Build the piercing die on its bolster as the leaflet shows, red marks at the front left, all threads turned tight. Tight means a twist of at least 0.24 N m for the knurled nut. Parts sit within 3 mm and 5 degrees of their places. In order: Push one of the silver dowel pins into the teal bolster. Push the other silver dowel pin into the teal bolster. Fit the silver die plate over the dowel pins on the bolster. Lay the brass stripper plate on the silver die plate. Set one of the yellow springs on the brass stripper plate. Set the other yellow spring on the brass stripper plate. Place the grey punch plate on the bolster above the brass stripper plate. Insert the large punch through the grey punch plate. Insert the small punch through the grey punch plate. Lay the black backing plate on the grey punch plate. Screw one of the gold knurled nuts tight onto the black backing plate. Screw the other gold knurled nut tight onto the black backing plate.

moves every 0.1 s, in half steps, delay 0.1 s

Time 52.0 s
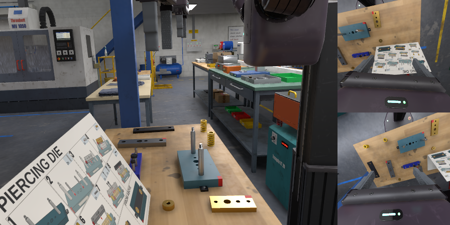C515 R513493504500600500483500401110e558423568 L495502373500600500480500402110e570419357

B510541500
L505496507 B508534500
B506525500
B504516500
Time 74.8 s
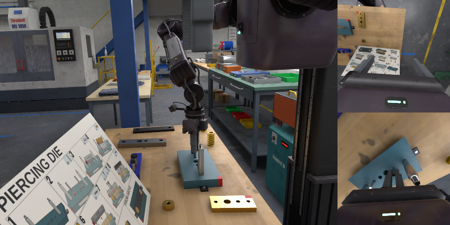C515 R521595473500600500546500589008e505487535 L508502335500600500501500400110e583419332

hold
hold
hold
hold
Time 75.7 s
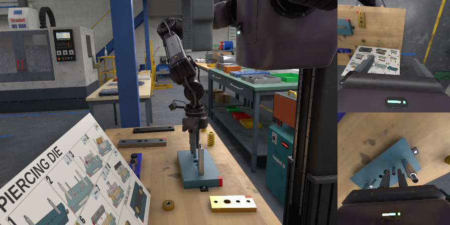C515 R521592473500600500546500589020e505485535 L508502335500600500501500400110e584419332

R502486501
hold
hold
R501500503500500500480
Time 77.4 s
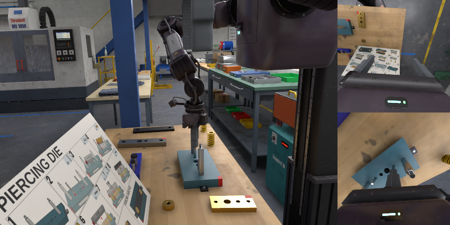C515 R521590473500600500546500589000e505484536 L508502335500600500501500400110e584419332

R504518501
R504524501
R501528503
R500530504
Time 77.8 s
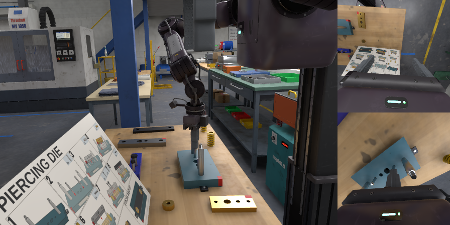C515 R521591473500600500546500589000e505485536 L508502335500600500501500400110e583419332

R501534503
hold
R501532503
hold
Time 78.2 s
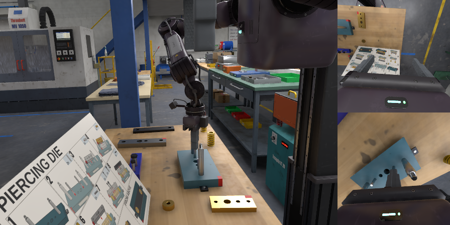C515 R521592473499600500546500589000e505486535 L508502335500600500501500400110e583419331

hold
R501524503
R501514503
R496488500498498499500e497486501
R484458496498496499500
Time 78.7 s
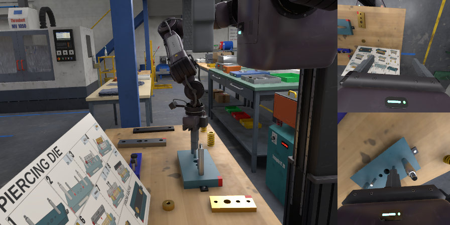C515 R521592473500600501546499589000e505486535 L508502335500600500501500400110e583419332

R456446486500490500500
R424454475500484500500
R401476469500480500500
R389496464500478500540e475480458
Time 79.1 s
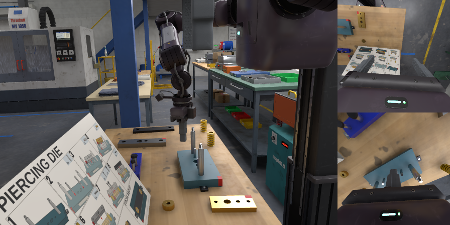C515 R507582468500600500537500593000e503478534 L508502335500600500501500400110e584420332

R383508464500476500540e473486447
R383514464500474500540
R385518465499474502540
R387520466499476502540
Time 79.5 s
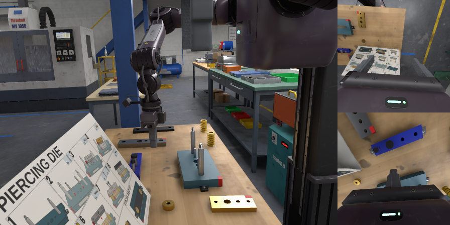C515 R481585460501600501519499598000e497476523 L507502335500600500501500400110e584419331

R389522466499476502540
R391524467499476502540
R400530471499480502540e492522403
R409536474499482502500e498530392
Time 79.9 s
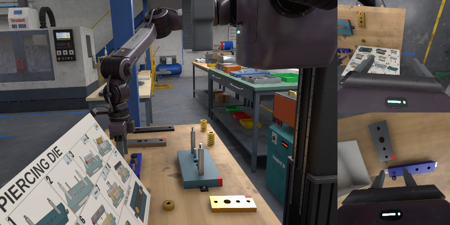C515 R456590452501600500500500600058e493479505 L508502335500600500501500400110e584419331

R424538480499484502500e511548399
R447542486499490502500e523566412
R474536495499494502500e524560436
R493520502
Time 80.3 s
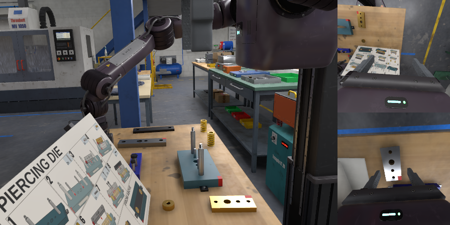C515 R441599447501600500490500599076e495489484 L508502335500600500501500400110e584419332

hold
R504500506
hold
hold
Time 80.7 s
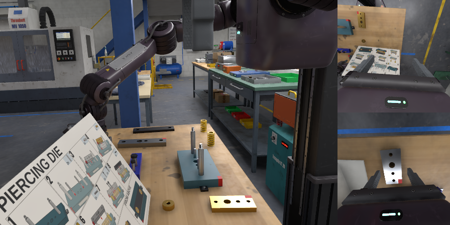C515 R441601447501600500489500599076e497493481 L508502335500600500501500400110e584419332

hold
hold
R507498505
hold
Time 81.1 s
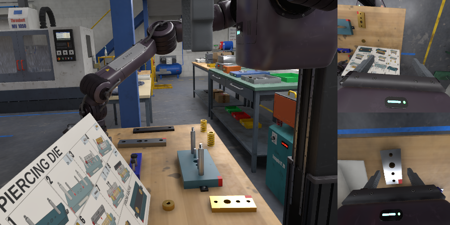C515 R441601447501600500489500599076e497493481 L508502335500600500501500400110e584419332

hold
hold
hold
hold
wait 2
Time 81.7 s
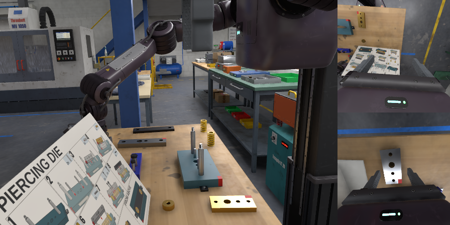C515 R441601447500600500489500599076e497493481 L508502335500600500501500400110e584419332

R504504501
R501512498499498502500
R501524498
R501530498500498500460
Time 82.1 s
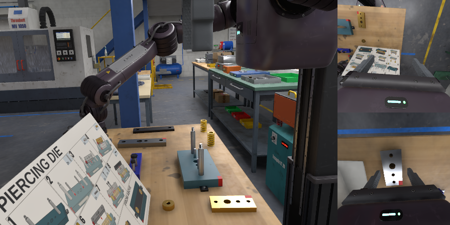C515 R440602447500600500489500599076e497494479 L508502335500600500501500400110e584419332

R501522498500500500460
R505506498499500502460
R506500502499500502460
R504498506500500500460
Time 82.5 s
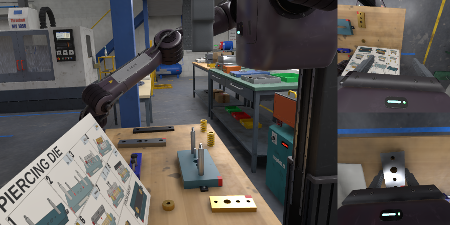C515 R440607446500600500488500599056e502501472 L508502335500600500501500400110e584419332

R505498504500500500490
R505498504500500500490
R505498504500500500490
hold
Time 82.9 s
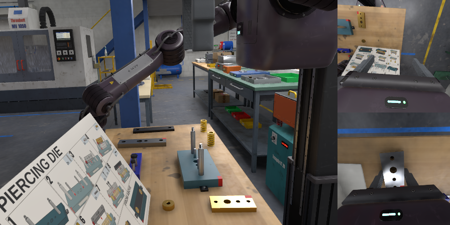C515 R440607446500600500488500599056e503502471 L508502335500600500501500400110e584419332

hold
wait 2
R507492505
R506482507500504500500
R510456508500516500500
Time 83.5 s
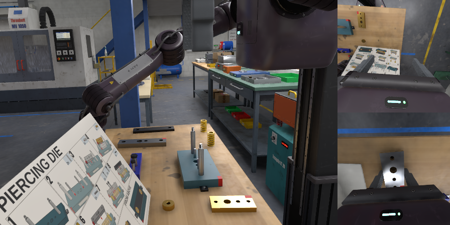C515 R440607446500600500488500599056e503501471 L508502335500600500501500400110e584419332

R512426507499528502500
R527406508499540502500
R546406513500552500500
R561416515498560499500
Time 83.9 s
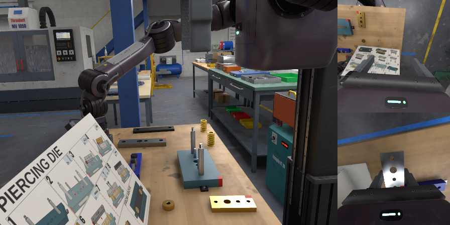C515 R442595447500600501509499600056e495490488 L507502335500600500501500400110e584419332

R580436520499564497500
R592458522499568497500
R598480524500570500500e514510570
R599494527500570500500e515504557
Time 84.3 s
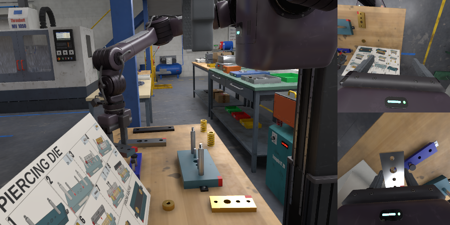C515 R458581451500600500555500583056e495486510 L508502335500600500501500400110e584419332

R603504526499570497500e515500551
R608510526499568497500e513494544
R613512528499568497500e517502541
R605514527500564500500e520518538
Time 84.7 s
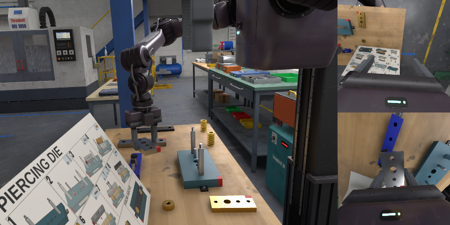C515 R481583456500600500590500543056e499486523 L508502335500600500501500400110e584420332

R583520523501548498500e518526526
R554520514499530497500e513522511
R525512507498516499500e507510505
R507504503
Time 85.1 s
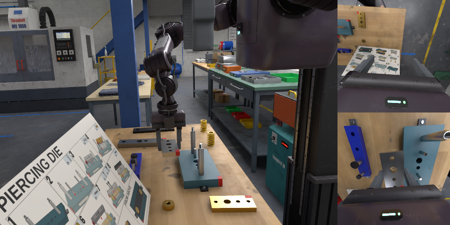C515 R499587461500600500600500507056e503491529 L508502335500600500501500400110e584419332

hold
hold
hold
hold
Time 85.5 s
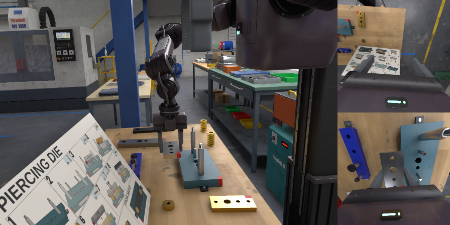C515 R499589461500600500600500505056e503491530 L507502335500600500501500400110e584419332

R504494501
hold
hold
hold
hold
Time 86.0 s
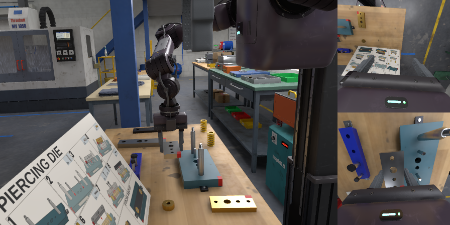C515 R499588461500600500600500505056e503492530 L508502335500600500501500400110e584419332

hold
hold
hold
R500494500
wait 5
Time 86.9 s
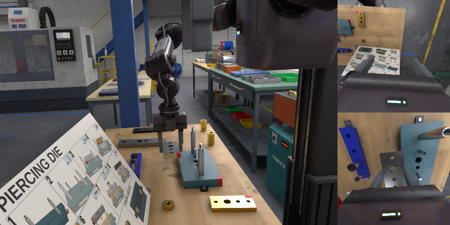C515 R499588461500600500600500505056e503492529 L508502335500600500501500400110e584419332

hold
R509494504
R525494503
R558490505
R590488506
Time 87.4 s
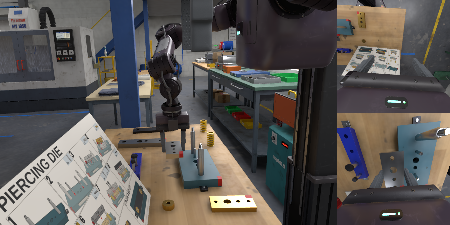C515 R503588461500600500600500505056e503492530 L508502335500600500501500400110e584419332

R594496506
R580504505
R547508505
R516504504e500500496
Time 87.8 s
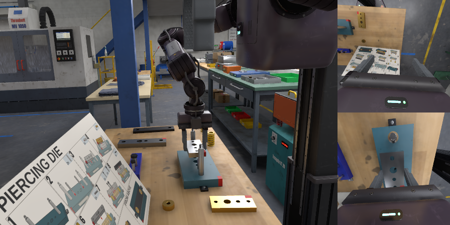C515 R521589462500600500600500505056e505496530 L508502335500600500501500400110e584419332

R502500501
hold
hold
hold
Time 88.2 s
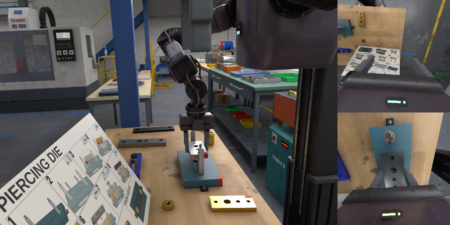C515 R521590462500600500600500505056e505496530 L507502335500600500501500400110e584419332

hold
hold
hold
hold
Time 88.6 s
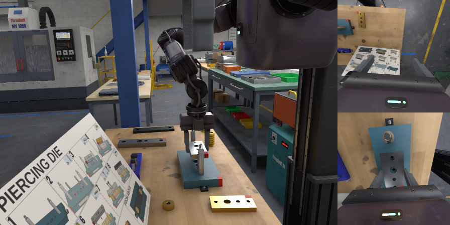C515 R522590462500600500600500505056e505497530 L508502335500600500501500400110e584419332

hold
hold
R502498501500502500500
R500500500500504500500
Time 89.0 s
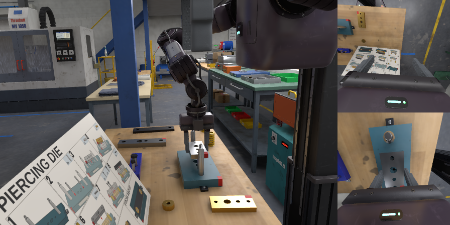C515 R522590462500600500600500505056e505497530 L508502335500600500501500400110e584419332

R500502500
R501506503
R503506503
R501506503
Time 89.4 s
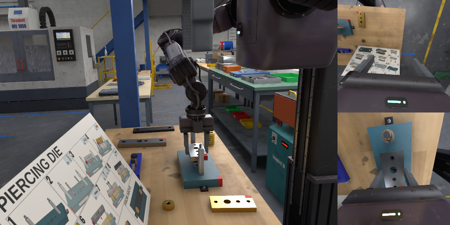C515 R521592462500600500600500503056e505498529 L508502335500600500501500400110e584419332

R501506503
R501506503
R501506503
R501506503
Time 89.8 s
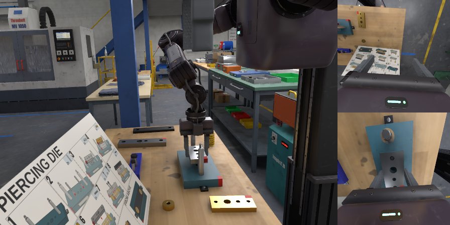C515 R521594462500600500600500503056e506499530 L508502335500600500501500400110e584419332

R501506503
R501506503
R501506503
R501506503
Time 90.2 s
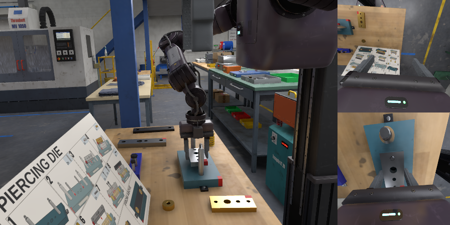C515 R521597462501600500600499503056e506500529 L508502335500600500501500400110e584419332

R501506503
R501506503
R501506503
R501506503
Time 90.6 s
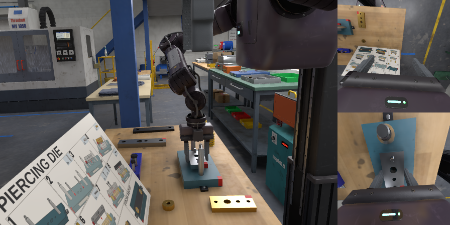C515 R521599462500600500600500503056e506501529 L508502335500600500501500400110e584419332

R501506503
R501504503
hold
hold
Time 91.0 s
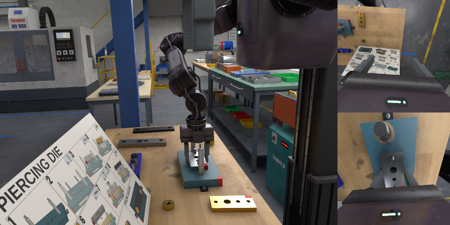C515 R521600462500600500600500504056e507502529 L508502335500600500501500400110e584419332

hold
R501502503500502500511
R501504503
R501502503
hold
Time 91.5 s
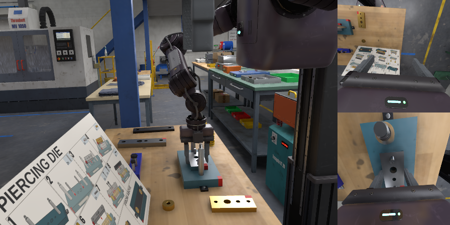C515 R521600462500600500600500504056e507502529 L508502335500600500501500400110e583419332

hold
hold
hold
hold
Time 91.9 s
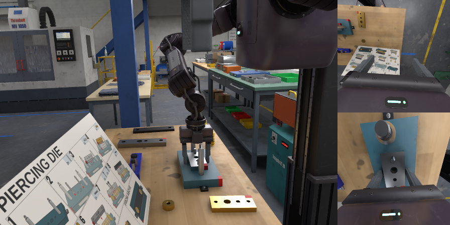C515 R521601462500600500600500503067e507502529 L508502335500600500501500400110e584419332

R504498501
hold
hold
hold
R501494503
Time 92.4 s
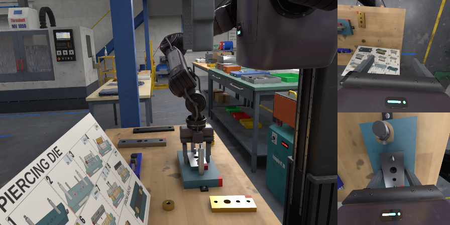C515 R521601462500600500600500503067e507502529 L508502335500600500501500400110e584419332

R502482501
R503456499
R500428496e480460490
R494408476e455424461
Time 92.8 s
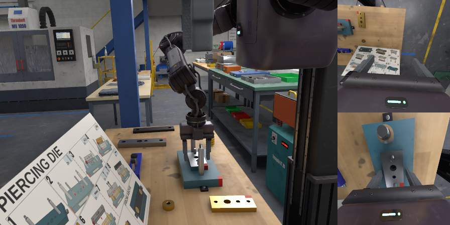C515 R521596461500600500600500503067e506500529 L508502335500600500501500400110e584419332

R490400453e442396429
R484414430e447388398
R479436409e463420394
R478466400e478450395
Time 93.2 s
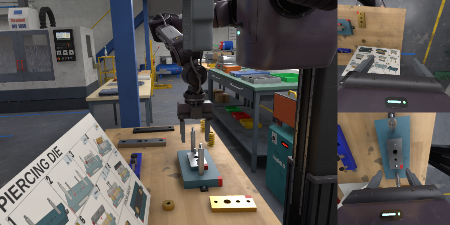C515 R519576452500600500600500503067e495480515 L508502335500600500501500400110e584419332

R479498404e489472395
R482538425
R488566448e504550444
R495570474e508562469
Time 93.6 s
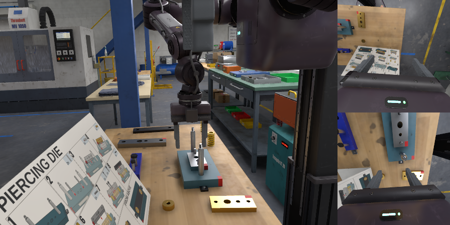C515 R514575430500600500600500503067e492474493 L508502334500600500501500400110e584420332

R498560493e506544483
R502536501e504522489
R503512503e502508494
R502502501e502508501
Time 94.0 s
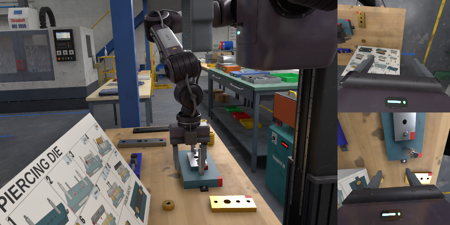C515 R513588427500600500600500503067e494483489 L508502335500600500501500400110e584419332

Re501502498
hold
hold
hold
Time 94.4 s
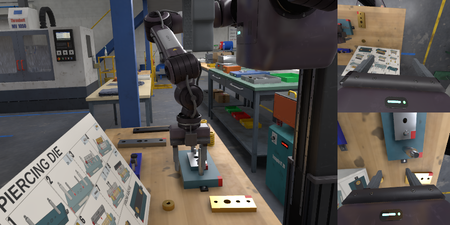C515 R513588426500600500600500503067e494484489 L508502335500600500501500400110e584420332

hold
B496500500
B484501500
B468501500
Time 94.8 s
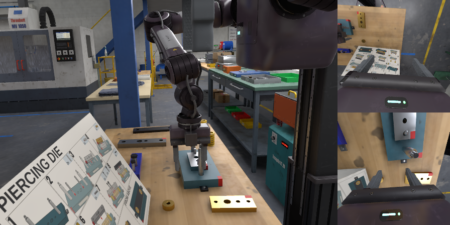C515 R513589426500600500600500503067e494484489 L508502335500600500501500400110e584419332

B456502500
B450502500
B451502500
B460501500
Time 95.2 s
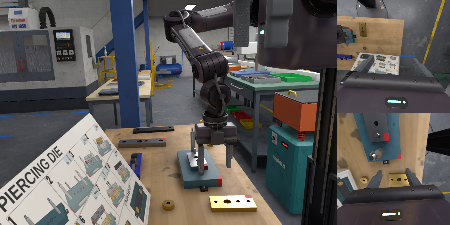C515 R535588426500600500600500503067e511484488 L530501335499600500501500400110e604420332

R488504504 B475501500
B491500500
hold
hold
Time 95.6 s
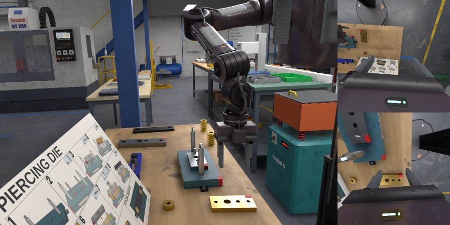C515 R544588427500600500600500503067e524484489 L540502335499600500501500400110e614419332

hold
hold
hold
hold
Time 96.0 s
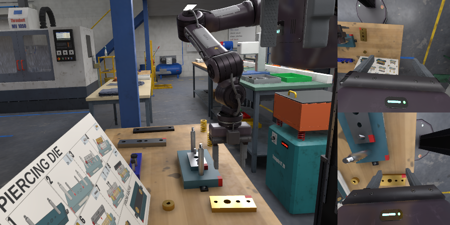C515 R541589427501600500600499503067e523484489 L536502335500600500501500400110e614420332

hold
hold
hold
R501496503500496500509
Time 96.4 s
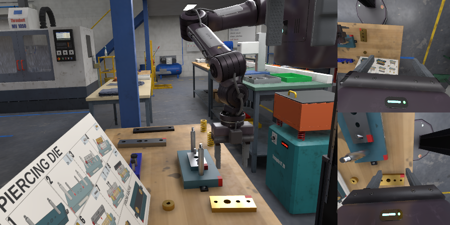C515 R543589427500600500600500503067e524484489 L538502335500600500501500400110e614419332

R506488500500490500500 L507496503
R505476491500472500500
R500470483499454502500
R497486469500440500500
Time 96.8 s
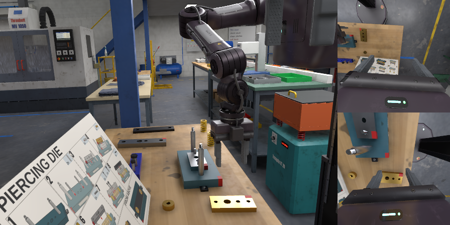C515 R543586426500600500599500514067e523482488 L538502335500600500501500400110e614420332

R492506459500432500500
R492518459500428500500e511488442
R493524463500428500500e512500451
R496528466499428502500e512540475
